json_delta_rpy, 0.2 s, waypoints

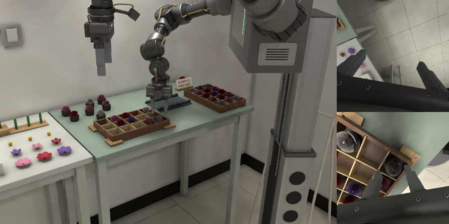R 411 -243 75, 0 0 -100, -99 17 0, 48. L 555 304 453, 0 0 -100, 0 100 0, 110. Base. Camera 400 1273 738, -2 -91 -40, -100 2 1

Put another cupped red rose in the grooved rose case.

{"right": {"position": {"x": -6.9, "y": -27.4, "z": 31.9}, "rotation": {"roll": 0.0, "pitch": 0.0, "yaw": -5.0}, "grip": 0.52}, "left": {"position": {"x": -0.4, "y": 0.2, "z": 0.1}}}
